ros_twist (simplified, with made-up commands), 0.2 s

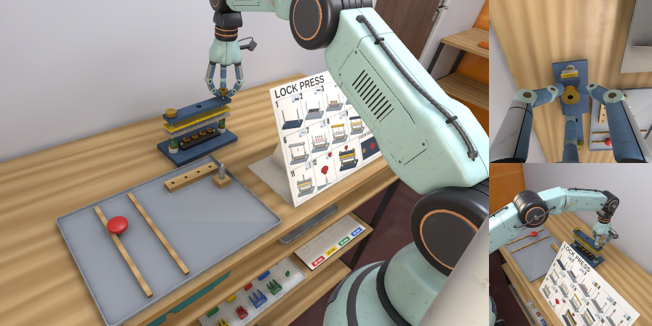R 667 -88 160, 0 0 -100, -84 54 0, 25, tips 0 -20 147, 17 11 146, -18 10 146. Base. Camera -29 428 612, 57 -52 -64, -61 -79 9

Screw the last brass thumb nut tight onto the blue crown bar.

twist: {linear: {x: -0.001, y: -0.001, z: -0.028}, angular: {x: 0.00, y: 0.00, z: 0.00}}
gripper: {position: 0.010}
thumb: {thumb_x: 0.000, thumb_y: 0.000, thumb_z: 0.000}
index: {index_x: 0.000, index_y: 0.000, index_z: 0.000}
middle: {middle_x: 0.000, middle_y: 0.000, middle_z: 0.000}
cmd_vel: {linear: {x: 0.000, y: 0.000}, angular: {z: 0.00}}
